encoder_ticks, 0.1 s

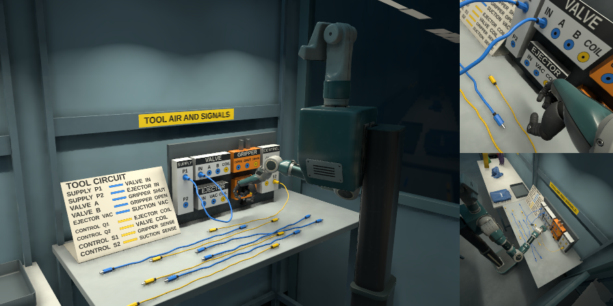R joints 8 38 -7 100 42 -58 6, 547 -269 103, 8 13 -99, 99 13 10, 15, tips 17 26 106, 18 68 108, 7 44 74, -10 40 66, -21 39 60. Torso joints 852. Base. Camera -340 1050 661, 58 -79 -21, -81 -59 1
2136,2478,1970,3187,2527,1385,2111,15,17,26,106,18,68,108,7,44,74,-10,40,66,-21,39,60,852,0,0,2048

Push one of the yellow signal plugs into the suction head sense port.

2147,2361,1968,3155,2418,1377,2270,15,17,26,106,18,67,108,7,44,74,-10,41,66,-21,39,60,852,0,0,2048
